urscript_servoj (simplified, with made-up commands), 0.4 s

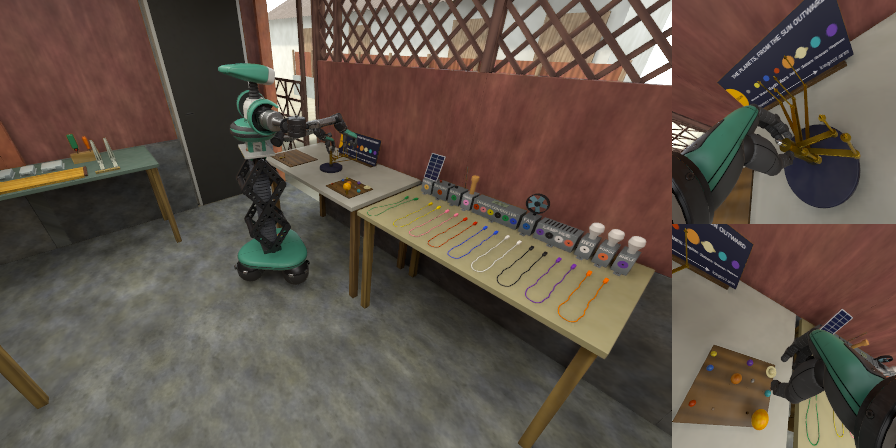R joints 96 77 -98 113 -114 57 -138, 500 -316 1071, 0 0 -100, 100 2 0, 20, tips 15 22 125, 15 72 125, 6 43 74, -10 40 66, -21 39 60. L joints 30 6 -41 93 -16 -93 62, 525 59 939, 8 4 -100, -89 -44 -9, 16, tips 14 -32 124, 24 -63 125, 6 -63 126, -10 -43 56, -22 -42 51. Torso joints 360. Base. Camera -320 -1976 1659, 34 78 -53, 92 -40 -1
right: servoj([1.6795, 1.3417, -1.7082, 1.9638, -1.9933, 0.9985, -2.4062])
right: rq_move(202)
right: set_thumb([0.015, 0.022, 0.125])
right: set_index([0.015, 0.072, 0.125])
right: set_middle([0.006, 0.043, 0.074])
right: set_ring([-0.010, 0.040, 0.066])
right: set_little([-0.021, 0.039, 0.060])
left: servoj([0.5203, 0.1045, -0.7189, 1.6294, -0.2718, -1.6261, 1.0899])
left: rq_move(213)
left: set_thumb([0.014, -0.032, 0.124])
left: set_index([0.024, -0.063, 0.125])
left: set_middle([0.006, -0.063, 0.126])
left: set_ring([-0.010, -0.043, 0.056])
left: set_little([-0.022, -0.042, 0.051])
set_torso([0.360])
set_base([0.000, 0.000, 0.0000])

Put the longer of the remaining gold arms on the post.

right: set_thumb([0.015, 0.023, 0.125])
right: set_index([0.015, 0.072, 0.126])
right: set_middle([0.006, 0.043, 0.075])
right: set_ring([-0.010, 0.041, 0.065])
right: set_little([-0.021, 0.039, 0.059])
left: servoj([0.5209, 0.1036, -0.7186, 1.6247, -0.2701, -1.6253, 1.0895])
left: rq_move(205)
left: set_thumb([0.014, -0.031, 0.124])
left: set_index([0.023, -0.065, 0.125])
left: set_middle([0.006, -0.065, 0.126])
left: set_ring([-0.011, -0.042, 0.056])
